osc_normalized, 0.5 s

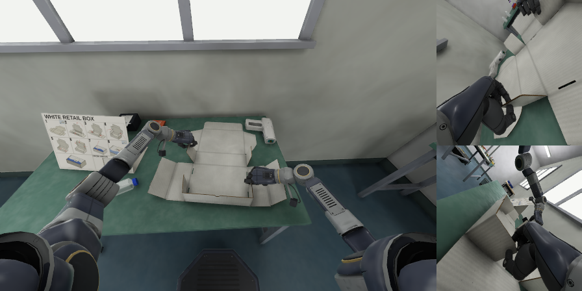R 443 -148 811, 29 36 -89, -1 93 38, 0, tips 17 36 105, 19 51 107, 6 45 62, -10 43 56, -22 42 51. L 649 154 839, 31 -12 -94, -15 97 -17, 0, tips 18 -36 106, 19 -52 107, 7 -44 64, -9 -41 57, -21 -41 52. Base. Head 0 48. Camera 112 0 1448, 67 0 -75, 0 -100 0

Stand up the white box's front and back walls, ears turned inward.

[0.000, 0.000, 0.000, 0.000, 0.000, 0.000, 1.00, 0.000, 0.000, 0.000, 0.000, 0.000, 0.000, 0.000, 0.000, 0.000, 0.000, 0.000, 0.000, 0.000, 0.000, 0.000, -0.201, 0.088, 0.003, 0.062, 0.051, -0.013, 1.00, 0.002, -0.016, -0.005, 0.000, 0.014, -0.009, 0.000, -0.006, -0.006, -0.004, -0.010, -0.010, 0.000, 0.000, 0.000, 0.000, 0.000, 0.000, 0.000, 0.000]
